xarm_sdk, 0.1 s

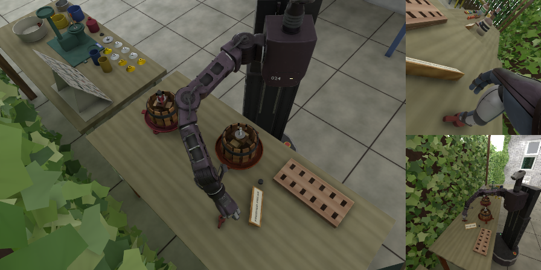R 595 -198 86, -1 0 -100, 68 74 -1, 44, tips 12 11 105, 20 67 105, 6 68 105, -8 34 55, -18 33 49. Base. Camera 914 -204 1082, -54 -10 -83, -8 99 -7
arm.set_servo_cartesian([595.3, -198.2, 85.8, -179.6, -0.2, 137.5])
arm.set_gripper_position(465)
arm.move_thumb(12.3, 10.9, 104.6)
arm.move_index(20.2, 67.4, 104.9)
arm.move_middle(5.8, 67.9, 105.4)
arm.move_ring(-8.4, 33.8, 55.3)
arm.move_little(-17.7, 33.3, 49.4)
base.move(0.0, 0.0, 0.0)

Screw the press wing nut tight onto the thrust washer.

arm.set_servo_cartesian([607.5, -221.9, 54.0, -180.0, -0.2, 135.8])
arm.set_gripper_position(463)
arm.move_thumb(12.3, 11.0, 104.6)
arm.move_index(20.2, 66.6, 105.0)
arm.move_middle(5.7, 67.3, 105.4)
arm.move_ring(-8.7, 33.1, 55.0)
arm.move_little(-17.4, 33.3, 49.6)
base.move(-0.1, -0.1, 0.0)
